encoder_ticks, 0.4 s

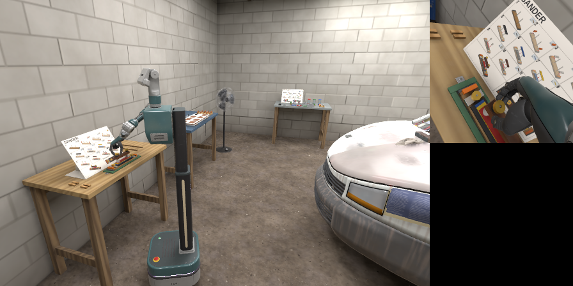R joints 79 81 -107 139 31 -60 76, 394 -230 112, -2 0 -100, 100 0 -2, 31, tips 15 24 124, 24 69 125, 6 70 126, -10 40 66, -22 39 59. Torso joints 789. Base. Camera -141 1486 768, -12 -94 -33, -99 12 0
2943,2972,834,3624,2395,1370,2911,31,15,24,124,24,69,125,6,70,126,-10,40,66,-22,39,59,789,0,0,2048

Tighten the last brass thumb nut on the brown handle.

2969,3035,842,3527,2755,1640,2253,31,15,24,124,24,69,125,6,69,126,-10,40,65,-22,39,59,789,0,0,2048
